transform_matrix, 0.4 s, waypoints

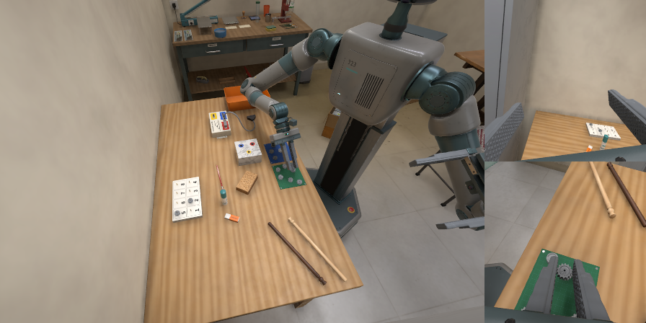R 379 -35 83, 19 67 -72, 96 -27 0, 23. L 457 379 452, 86 -50 -7, -45 -82 34, 128. Base. Camera 932 338 864, -38 -53 -76, -80 61 -2
right matrix: 0.190 0.964 0.188 0.379 0.692 -0.268 0.671 -0.035 0.697 0.002 -0.718 0.083; gripper: 0.023
left matrix: 0.231 -0.448 0.864 0.457 0.266 -0.825 -0.499 0.379 0.936 0.345 -0.071 0.452; gripper: 0.128
base: 0.000 0.000 0.000

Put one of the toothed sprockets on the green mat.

right matrix: 0.140 0.981 0.131 0.340 0.703 -0.192 0.684 -0.016 0.697 -0.003 -0.717 0.061; gripper: 0.019
left matrix: 0.230 -0.449 0.864 0.457 0.265 -0.825 -0.499 0.379 0.936 0.344 -0.070 0.452
